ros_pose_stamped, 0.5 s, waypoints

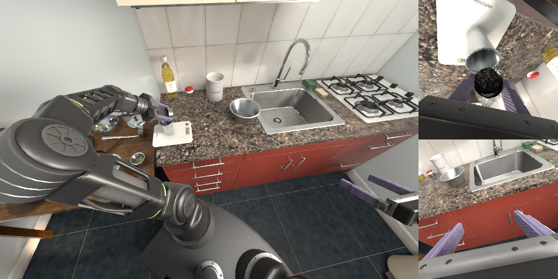R 480 -273 165, 57 61 -55, 70 -71 -6, 110. L 348 528 156, 68 -7 -73, 50 77 40, 57. Camera 32 44 632, 50 36 -79, 58 -82 0
right_pose: {position: {x: 0.4798, y: -0.2727, z: 0.1650}, orientation: {x: -0.819, y: -0.324, z: -0.427, w: 0.203}}
right_gripper: {position: 0.1100}
left_pose: {position: {x: 0.3484, y: 0.5277, z: 0.1560}, orientation: {x: 0.325, y: 0.871, z: 0.095, w: 0.357}}
left_gripper: {position: 0.0569}

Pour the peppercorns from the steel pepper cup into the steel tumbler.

right_pose: {position: {x: 0.4800, y: -0.2729, z: 0.1651}, orientation: {x: -0.819, y: -0.324, z: -0.427, w: 0.203}}
left_pose: {position: {x: 0.3451, y: 0.5294, z: 0.1545}, orientation: {x: 0.307, y: 0.848, z: 0.089, w: 0.422}}
left_gripper: {position: 0.0470}
